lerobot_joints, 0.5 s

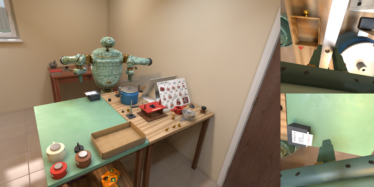R joints 108 53 -85 86 -131 128 -53, 539 -340 267, -1 0 -100, 65 -76 -1, 0. L joints 101 50 -86 125 132 -115 28, 409 193 199, 0 1 -100, 100 9 0, 28. Torso joints 281. Base. Camera 2074 -362 782, -85 36 -39, 36 93 6
{"right_j1.pos": 108.3, "right_j2.pos": 52.7, "right_j3.pos": -85.0, "right_j4.pos": 85.9, "right_j5.pos": -131.4, "right_j6.pos": 128.5, "right_j7.pos": -52.6, "right_grip.pos": 0, "left_j1.pos": 101.1, "left_j2.pos": 49.9, "left_j3.pos": -85.8, "left_j4.pos": 124.5, "left_j5.pos": 131.8, "left_j6.pos": -115.5, "left_j7.pos": 28.4, "left_grip.pos": 25, "t1.pos": 281.0, "forward.pos": 0.0, "left.pos": 0.0, "turn_left.pos": 0.0}

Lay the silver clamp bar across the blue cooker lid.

{"right_j1.pos": 108.2, "right_j2.pos": 52.7, "right_j3.pos": -85.0, "right_j4.pos": 85.9, "right_j5.pos": -131.4, "right_j6.pos": 128.5, "right_j7.pos": -52.6, "right_grip.pos": 0, "left_j1.pos": 103.2, "left_j2.pos": 34.6, "left_j3.pos": -83.0, "left_j4.pos": 100.2, "left_j5.pos": 136.1, "left_j6.pos": -122.0, "left_j7.pos": 11.2, "left_grip.pos": 0, "t1.pos": 281.0, "forward.pos": 0.0, "left.pos": 0.0, "turn_left.pos": 0.0}
